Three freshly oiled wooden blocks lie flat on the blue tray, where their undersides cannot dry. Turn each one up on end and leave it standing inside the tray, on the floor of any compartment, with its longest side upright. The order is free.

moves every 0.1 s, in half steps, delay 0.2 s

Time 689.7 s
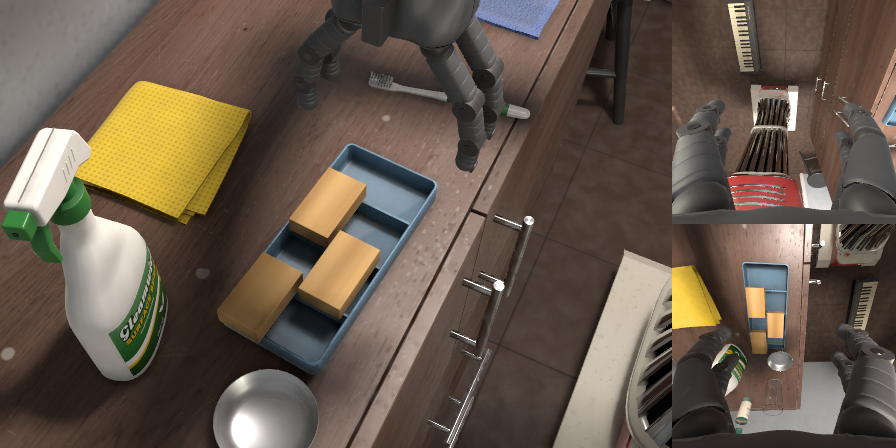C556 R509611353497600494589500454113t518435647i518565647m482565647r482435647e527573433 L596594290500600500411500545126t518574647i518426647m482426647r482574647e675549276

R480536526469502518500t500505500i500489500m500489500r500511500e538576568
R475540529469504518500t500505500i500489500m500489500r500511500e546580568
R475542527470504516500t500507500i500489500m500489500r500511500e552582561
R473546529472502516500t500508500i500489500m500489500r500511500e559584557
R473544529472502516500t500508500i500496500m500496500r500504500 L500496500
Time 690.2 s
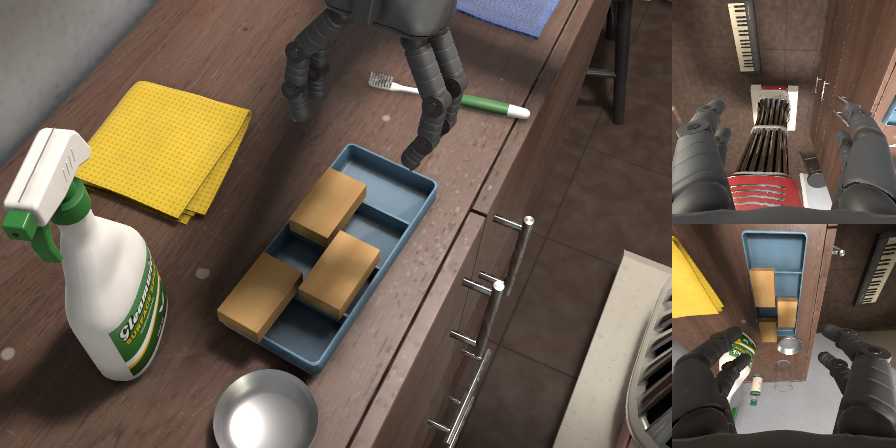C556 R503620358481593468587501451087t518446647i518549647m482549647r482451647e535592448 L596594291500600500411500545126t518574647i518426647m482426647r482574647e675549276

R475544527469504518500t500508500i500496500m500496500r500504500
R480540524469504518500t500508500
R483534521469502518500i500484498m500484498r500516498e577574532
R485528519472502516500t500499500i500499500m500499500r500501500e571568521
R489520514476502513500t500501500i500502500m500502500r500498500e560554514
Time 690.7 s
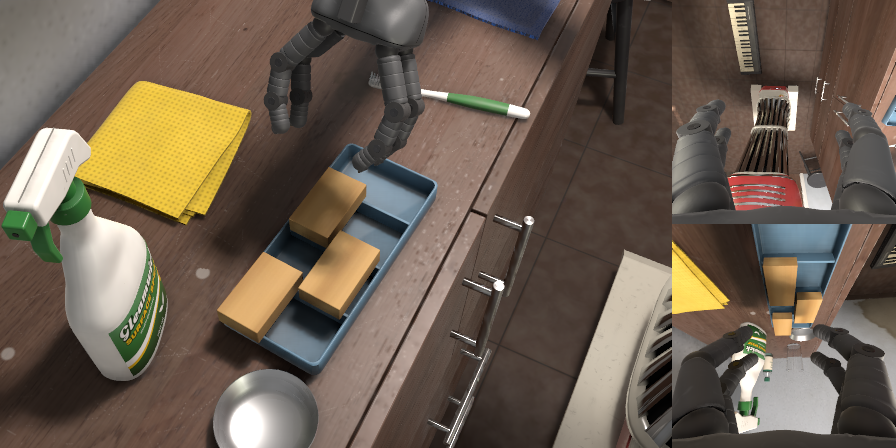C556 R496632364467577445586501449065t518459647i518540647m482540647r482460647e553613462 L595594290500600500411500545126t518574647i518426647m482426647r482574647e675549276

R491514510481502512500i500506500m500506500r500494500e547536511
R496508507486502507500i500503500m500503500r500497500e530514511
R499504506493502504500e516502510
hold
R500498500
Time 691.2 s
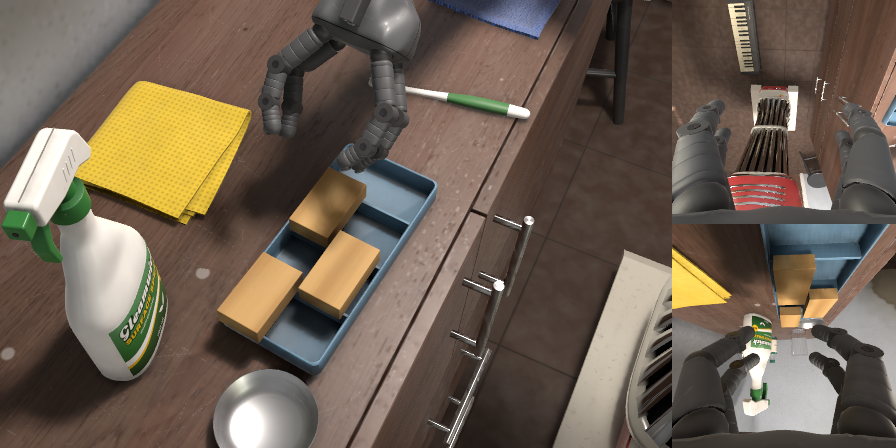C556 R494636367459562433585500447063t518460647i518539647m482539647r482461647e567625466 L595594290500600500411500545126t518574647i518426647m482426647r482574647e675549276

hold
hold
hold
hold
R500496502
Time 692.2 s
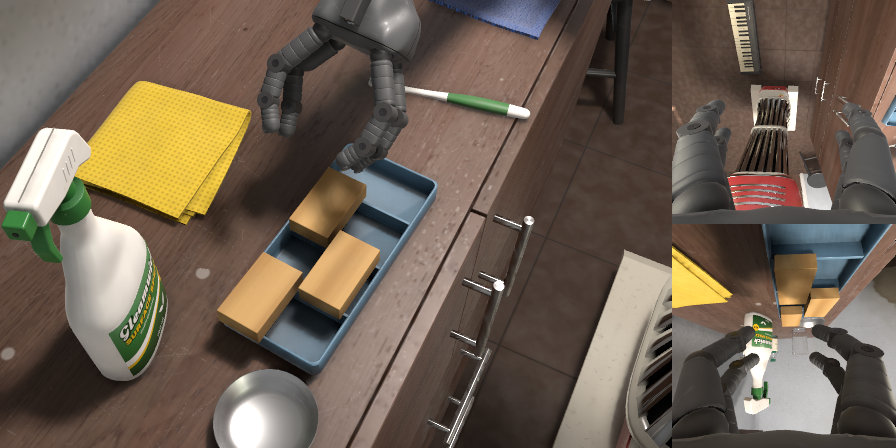C556 R494636367458561433585501447063t518460647i518539647m482539647r482461647e568624467 L595594290500600500411500545126t518574647i518426647m482426647r482574647e675549276

R512516503498498500500i500499500m500499500r500501500e511490513
R518530504t500510498i500486498m500486498r500514498e514484518
R519540504500498498500t500501500i500499500m500499500r500501500e515478524
R518544502t500503500i500496500m500496500r500504500e509474523
R512540501t500499501i500503501m500503501r500497501e502470519
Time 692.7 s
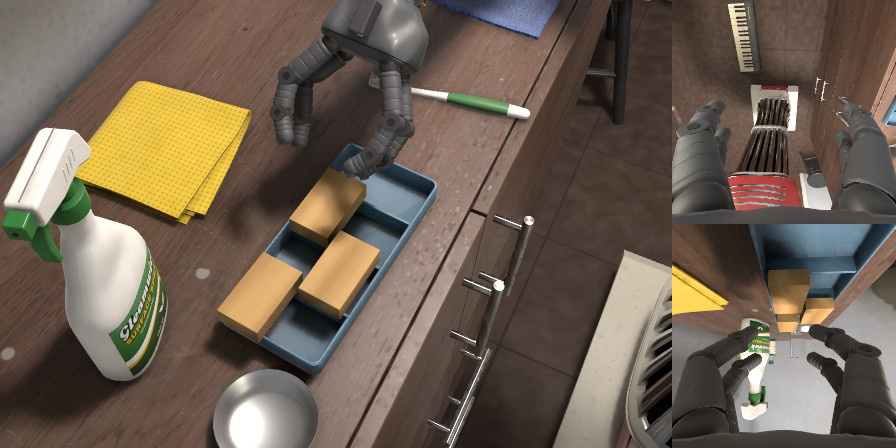C556 R496641367459561432585500448050t518466646i518533646m482533646r482467646e570623469 L596594290500600500411500545126t518574647i518426647m482426647r482574647e675549276

R504534501e497472514
R501530502i500501500m500501500r500499500e493470511
R500522502e492474508
R500514500e493484504
Re495492503
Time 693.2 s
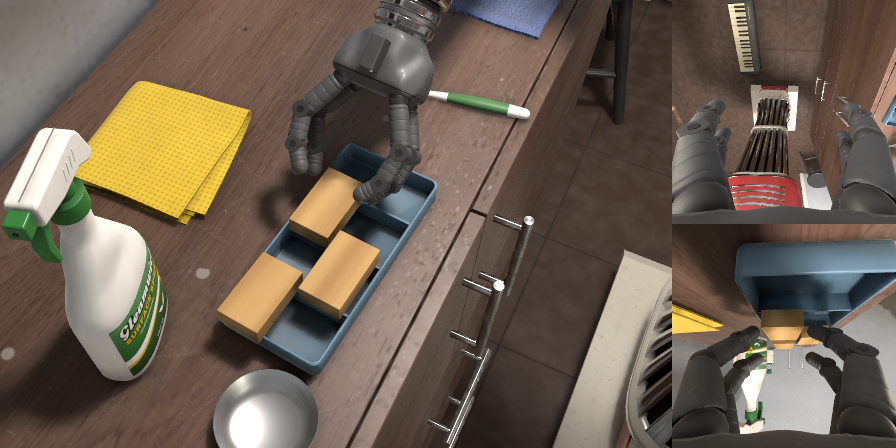C556 R498652367460562433586500448053t518466647i518534647m482534647r482466647e570615473 L595594290500600500411500545126t518574647i518426647m482426647r482574647e675549276

R502498500
hold
hold
Rt500503500i500498500m500498500r500502500
Rt500506500i500495500m500495500r500505500
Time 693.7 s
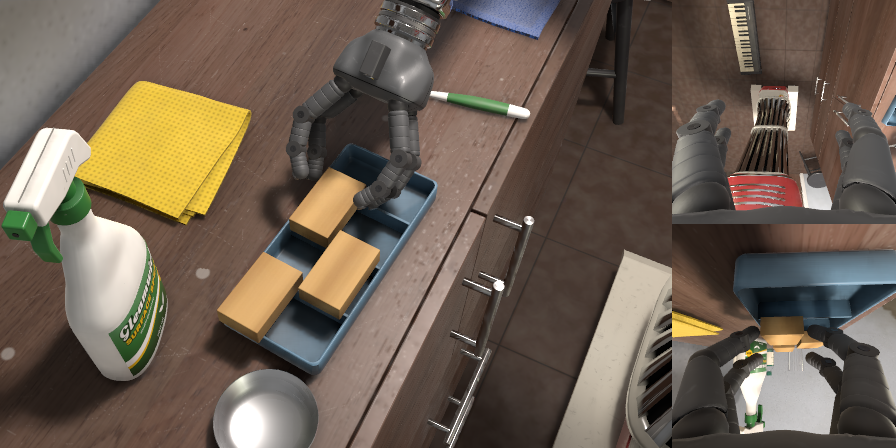C556 R498653367460562432586500448053t518466647i518534647m482534647r482466647e569612474 L596594290500600500411500545126t518574647i518426647m482426647r482574647e675549276

Rt500509500i500491500m500491500r500509500
Rt500510500i500489500m500489500r500511500
Rt500505500i500496500m500488500r500512500
Rt500508497i500489497m500492497r500508497
Rt500522491i500469488m500476489r500524489
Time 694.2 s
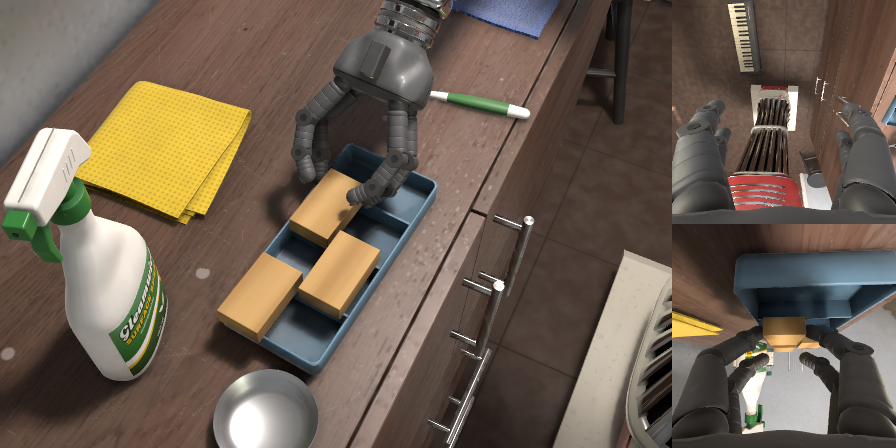C556 R498653367460562433586500448041t518472648i518530647m482525647r482475647e569612474 L595594290500600500411500545126t518574647i518426647m482426647r482574647e675549276

Rt500534484i500453475m500463478r500537478
Rt500536482i500450472m500466479r500534479
R500490502t500538481i500447470m500475485r500525485
R500478502
R505464503501498502500
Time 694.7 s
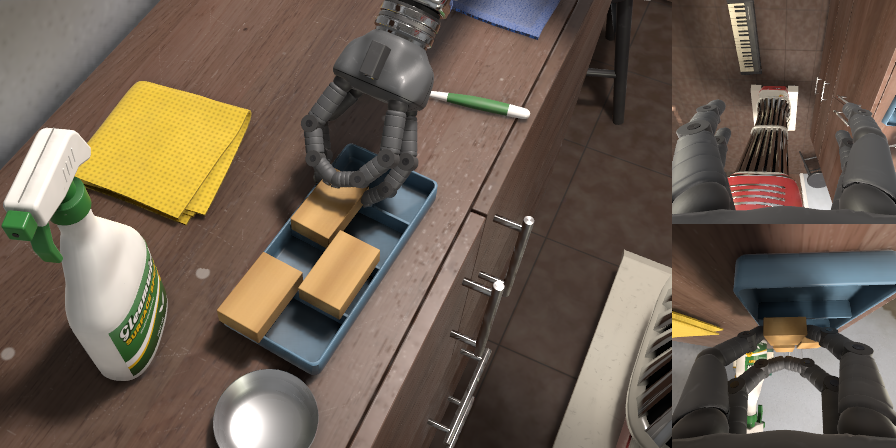C556 R498653367460562433586500448038t518475646i518529646m482505639r482495639e569612474 L595594290500600500411500545126t518574647i518426647m482426647r482574647e675549276

R511454507505496503500i500448471m500475484r500525484
R521450517513494507500
R529450525520492511500
R536452529524492514500
R536454529524490514500e517476516
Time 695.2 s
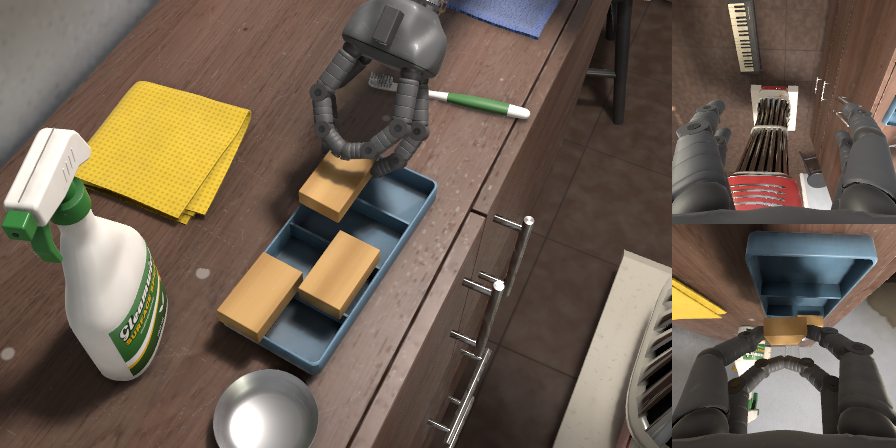C556 R501643370460565436587507452038t518475646i518529646m482505639r482495639e569608476 L595594290500600500411500545126t518574647i518426647m482426647r482574647e675549276

R528464523518492510500e514486511
R519474517516490512500
R510488509524466528500
R503494503538438548500
R500496500546424560500e492454506
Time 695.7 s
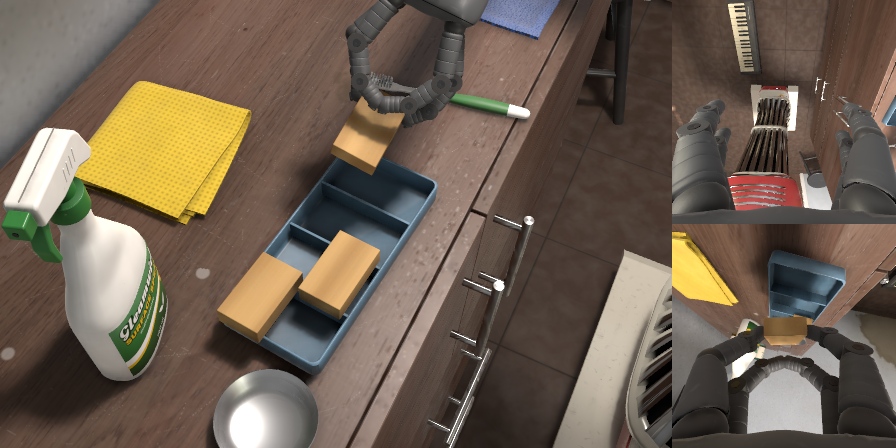C556 R509634376457571444590527464038t518475646i518529646m482505639r482495639e573602480 L595594290500600500411500545126t518574647i518426647m482426647r482574647e675549276

R500498500546422560500
R500498500546422560500
R502498500546422560500e495456503
R502498500545422562500
R500496500545422562500
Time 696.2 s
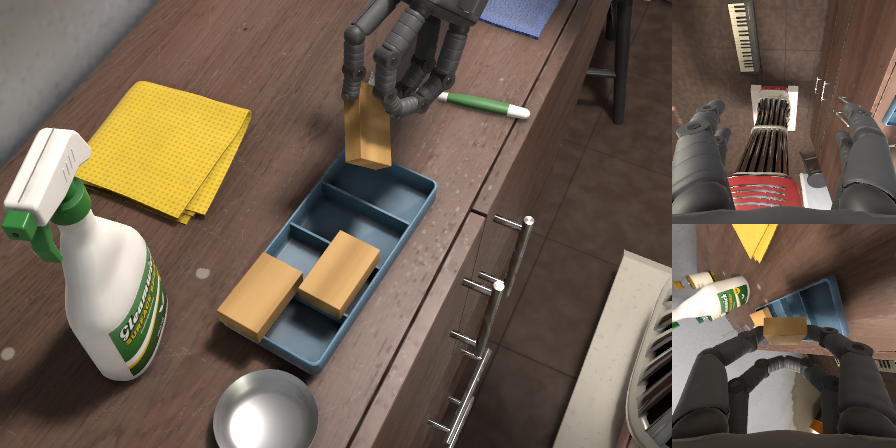C556 R509634376457572445559568543038t518475646i518529646m482505639r482495639e571589482 L595594290500600500411500545126t518574647i518426647m482426647r482574647e675549276

R500496500547420564500
R500498502545422562500
R501498502546422560500
R501498502544426557500e492452490
R502502500530452538500
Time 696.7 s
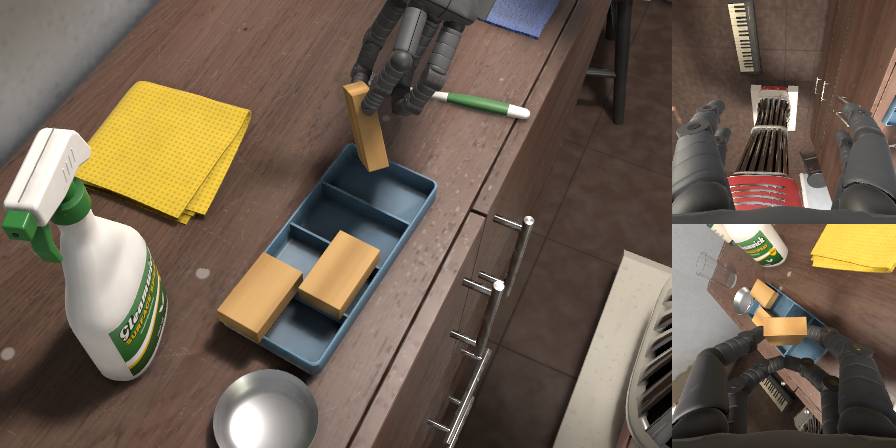C556 R509634376457571444472548583038t518475646i518529646m482505639r482495639e569575481 L595594290500600500411500545126t518574647i518426647m482426647r482574647e675549276

R501510502518478519500
R503518503517490508500
R507526504521490507500
R507528504522490509500
R507526506521490509500
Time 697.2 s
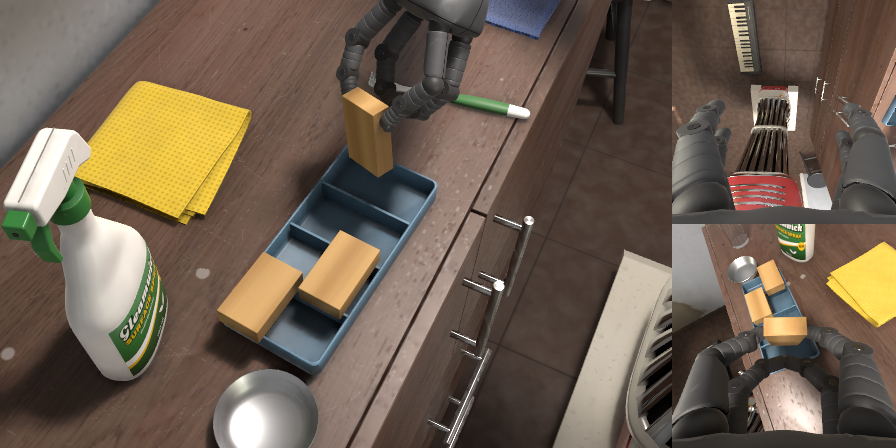C556 R509637376457574449436516576038t518475646i518529646m482505639r482495639e566568479 L595594291500600500411500545126t518574647i518426647m482426647r482574647e675549276

R505520505517492508500
R503514503511496505500
R502506500506498501500
hold
hold
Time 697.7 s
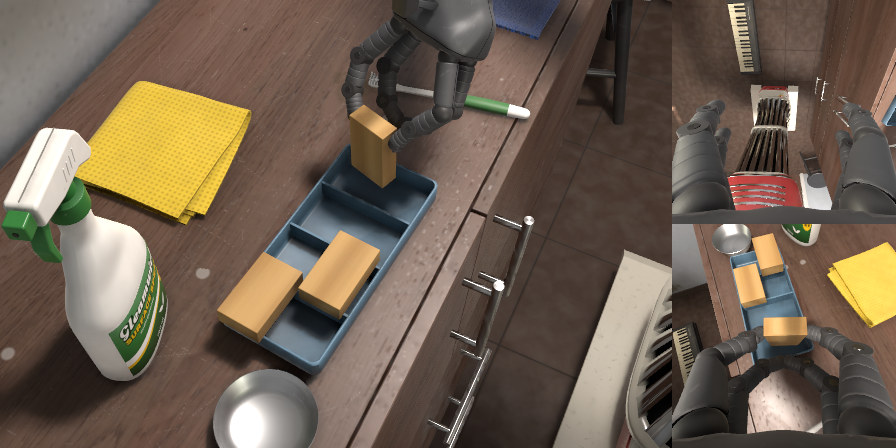C556 R511644377456579458431500572038t518475646i518529646m482505639r482495639e561568476 L596594290500600500411500545126t518574647i518426647m482426647r482574647e675549276

hold
R502504500
R502510500500500502500
R500520498
R500526498498500501500
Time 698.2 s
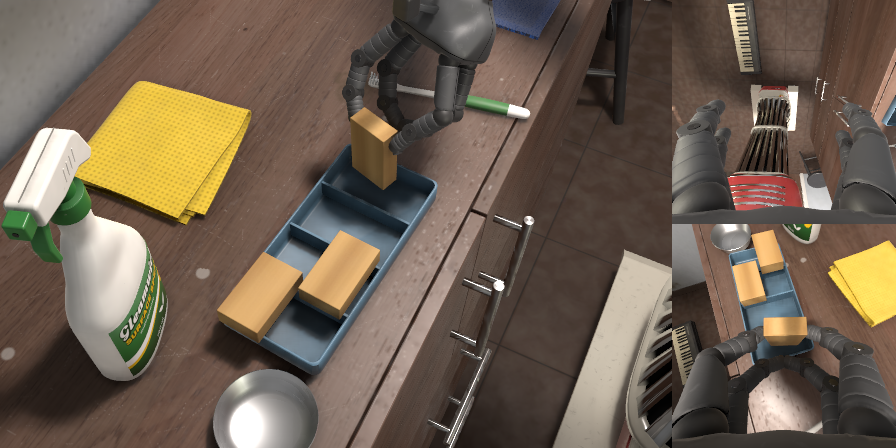C556 R511645377456579458431500572038t518475646i518529646m482505639r482495639e561568475 L596594290500600500411500545126t518574647i518426647m482426647r482574647e675549276

R500526500
R500522502
R500514502
R500506502
hold
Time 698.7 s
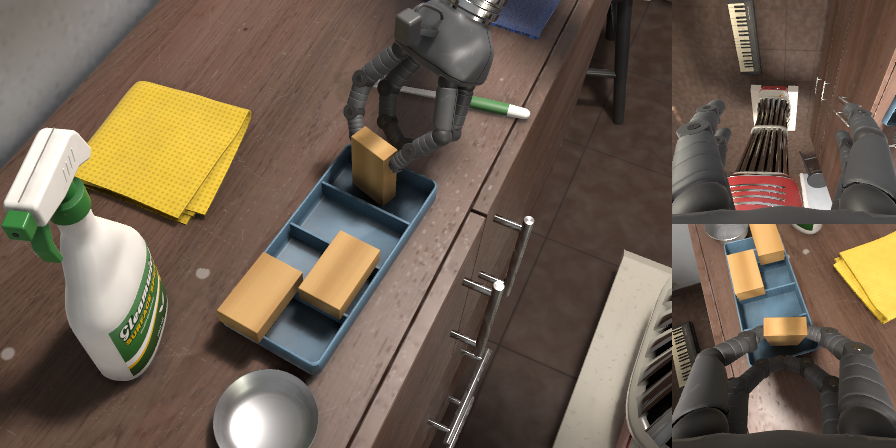C556 R511651377455578457431499572038t518475646i518529646m482505639r482495639e559571474 L596594290500600500411500545126t518574647i518426647m482426647r482574647e675549276

hold
hold
R500500502t500529488i500458480m500480488r500520488
Rt500510497i500484496m500493497r500507497
Rt500499500i500500501m500500501r500500501
Rm500501500r500499500
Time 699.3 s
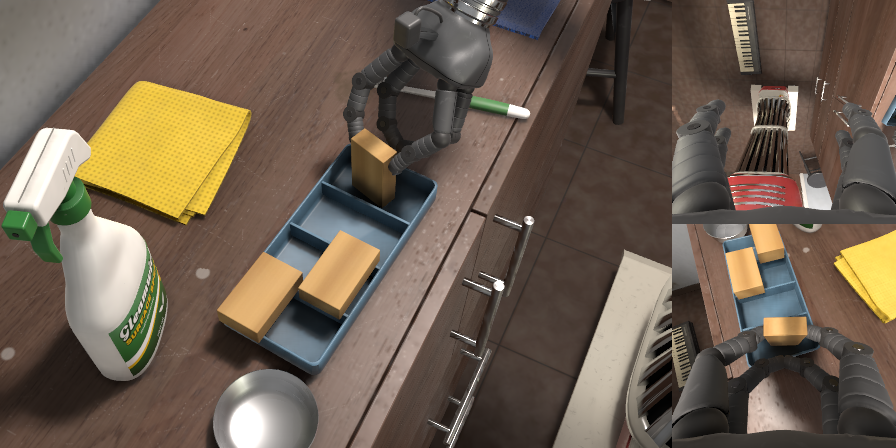C556 R511652377455578457431500572038t518475646i518529646m482505640r482495640e558572474 L596594290500600500411500545126t518574647i518426647m482426647r482574647e675549276

Ri500501500
Rt500500499m500500499r500500499
Rt500498499i500502499m500502499r500498499
Rt500494500i500506499m500511502r500489502
Rt500490500i500510499m500522505r500478505
Rt500489501i500511500m500526506r500474506
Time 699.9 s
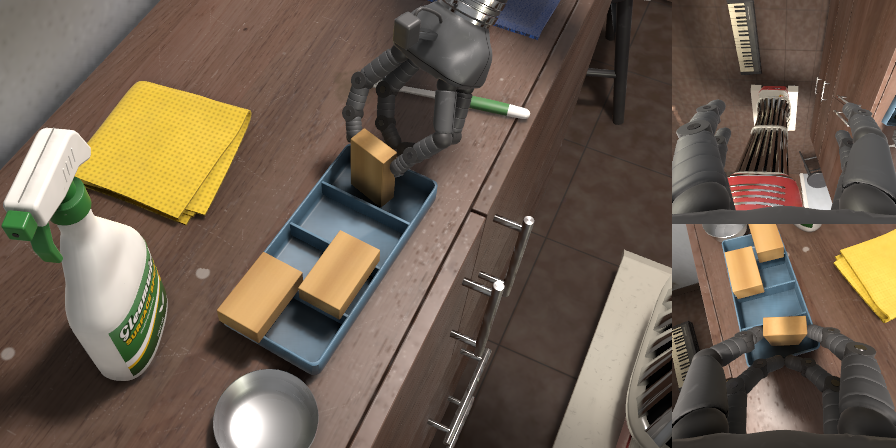C556 R511652377455578457431500572044t518471646i518532647m482508640r482492640e558572474 L596594290500600500411500545126t518574647i518426647m482426647r482574647e675549276

Ri500507500m500521504r500479504
Rt500497500i500503500m500513501r500487501
Rt500501500i500499500m500507500
Rt500501500i500498500r500497500
Ri500497500
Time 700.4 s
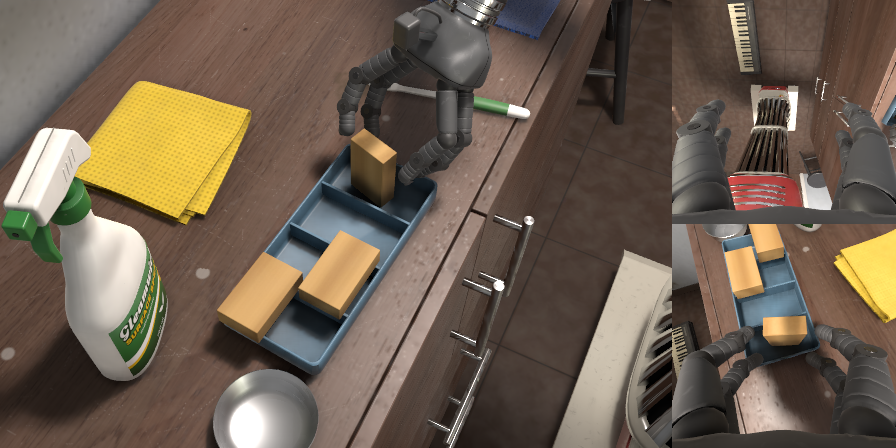C556 R511652377455578457431500572067t518459647i518543646m482536646r482464646e558572474 L596594290500600500411500545126t518574647i518426647m482426647r482574647e675549276

hold
Rr500499500
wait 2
R503488503
R505476505
R506464508500502500500
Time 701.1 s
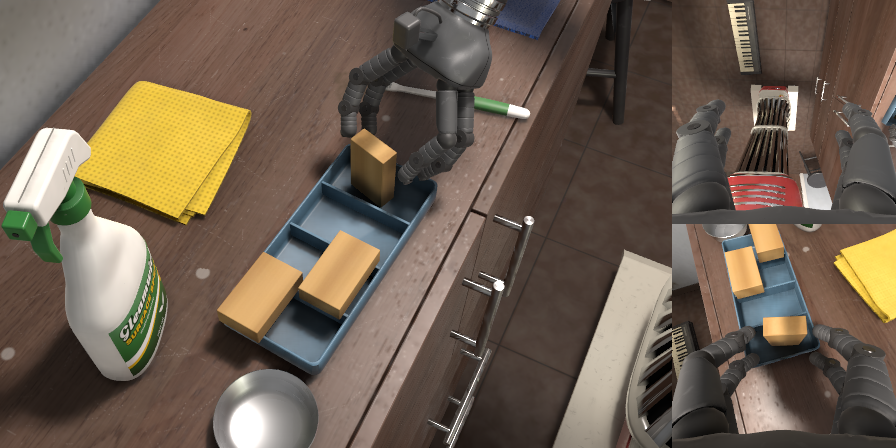C556 R511652377455578457431500572064t518460647i518540646m482539646r482461646e558572474 L595594290500600500411500545126t518574647i518426647m482426647r482574647e675549276

R507456506499502498500e521486515
R506458501493506494500
R501464496486510491500
R495472487480512487500
R491478484478514487500
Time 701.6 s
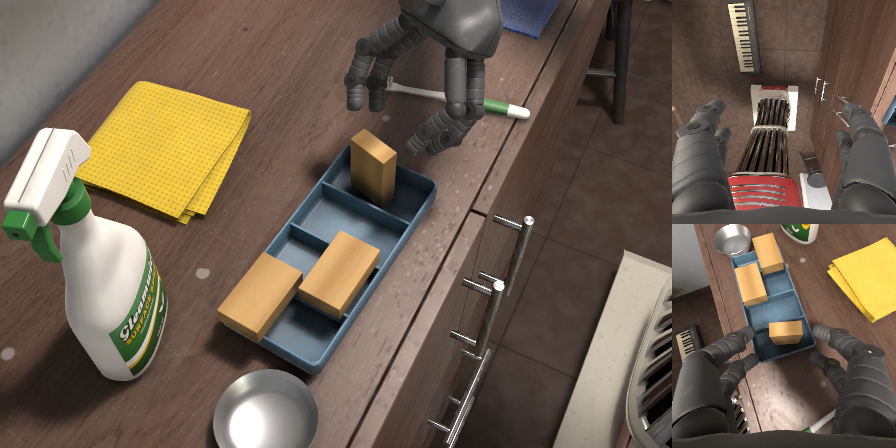C556 R512642378456578455434506575064t518460647i518540646m482539646r482461646e563568477 L596594291500600500411500545126t518574647i518426647m482426647r482574647e675549276

R495484487482512488500
R497488493484514488500
R499492496475538474500
R498496500463566455500
R500498500455580445500e509558506
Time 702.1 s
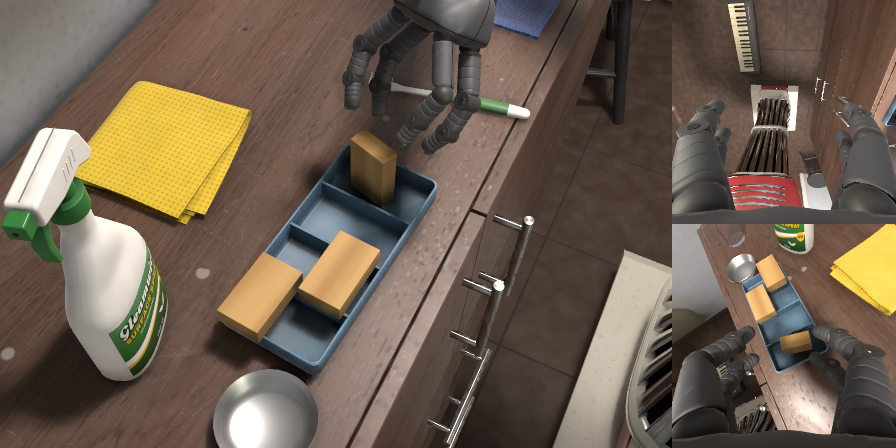C556 R511638374459575448447526580064t518460647i518540646m482539646r482461646e564570478 L596594290500600500411500545126t518574647i518426647m482426647r482574647e675549276

R500498502454584442500
R502498500456582443500
R502498500456582443500
R500498500455582445500e510552502 Le500498500
R500498502455582445500
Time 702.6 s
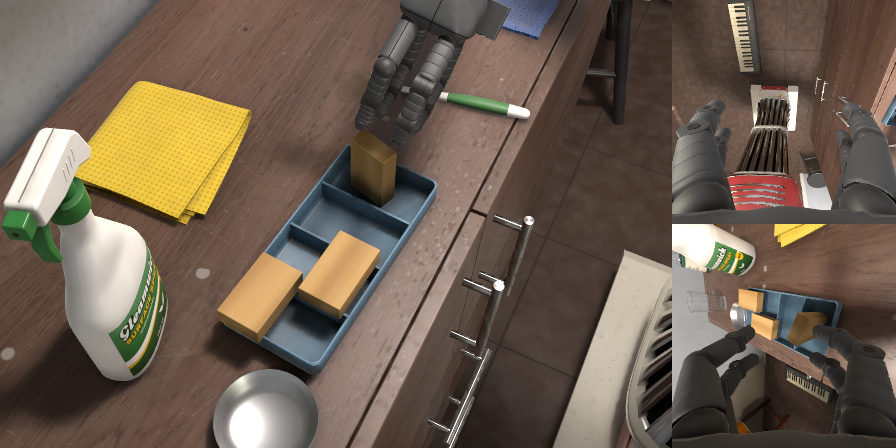C556 R511638374459575448533565569064t518460647i518540646m482539646r482461646e566583480 L596594290500600500411500545126t518574647i518426647m482426647r482574647e675549276

R500498502454584442500
R500498500456584443500e507554496
R500496500456582443500
R500498498457576447500
R495500487471548465500
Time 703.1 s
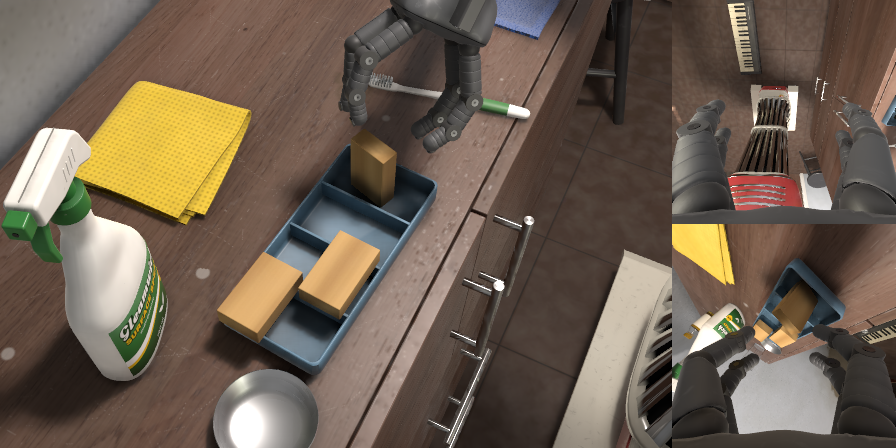C556 R511638374458575449590544491064t518460647i518540646m482539646r482461646e569596479 L595594290500600500411500545126t518574647i518426647m482426647r482574647e675549276

R489502469486522482500
R478504444488510489500e446506465
R468506423484510488500e432510449
R466506416483510486500
R469506419485510486500
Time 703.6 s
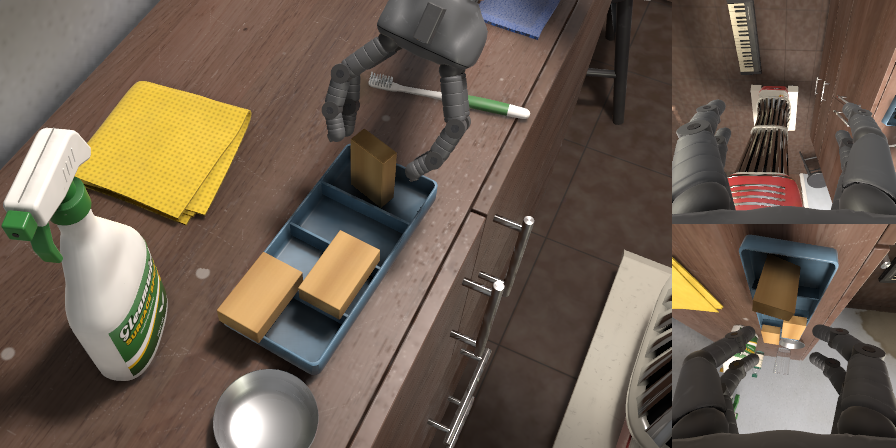C556 R507639365460574445588514455064t518460647i518540646m482539646r482461646e563603474 L596594290500600500411500545126t518574647i518426647m482426647r482574647e675549276

R476506437488508491500
R485502460491506494500
R494498482
R499496496
hold
